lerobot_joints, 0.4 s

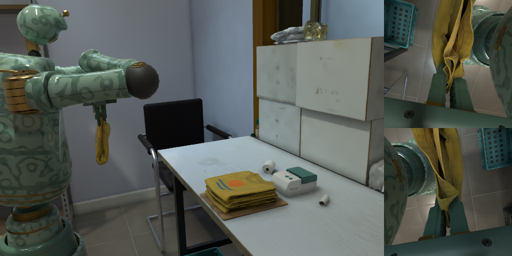R joints 102 29 -75 142 134 -108 58, 280 -58 1009, 0 19 -98, 100 1 0, 7. L joints 107 31 -78 143 133 -104 56, 280 68 1008, 0 -17 -99, -100 0 0, 7. Torso joints 269. Base. Camera 207 -1174 1228, 34 91 -24, 93 -36 -6
{"right_j1.pos": 102.5, "right_j2.pos": 28.6, "right_j3.pos": -75.1, "right_j4.pos": 142.1, "right_j5.pos": 133.6, "right_j6.pos": -107.5, "right_j7.pos": 58.4, "right_grip.pos": 6, "left_j1.pos": 106.5, "left_j2.pos": 30.8, "left_j3.pos": -78.5, "left_j4.pos": 142.8, "left_j5.pos": 133.4, "left_j6.pos": -103.6, "left_j7.pos": 55.7, "left_grip.pos": 6, "t1.pos": 269.2, "forward.pos": 0.0, "left.pos": 0.0, "turn_left.pos": 0.0}

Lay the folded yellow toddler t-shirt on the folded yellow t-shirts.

{"right_j1.pos": 102.4, "right_j2.pos": 28.7, "right_j3.pos": -75.0, "right_j4.pos": 142.0, "right_j5.pos": 133.7, "right_j6.pos": -107.5, "right_j7.pos": 58.2, "right_grip.pos": 4, "left_j1.pos": 106.4, "left_j2.pos": 30.9, "left_j3.pos": -78.5, "left_j4.pos": 142.8, "left_j5.pos": 133.4, "left_j6.pos": -103.7, "left_j7.pos": 55.5, "left_grip.pos": 5, "t1.pos": 269.2, "forward.pos": 8.5, "left.pos": -11.8, "turn_left.pos": 0.0}
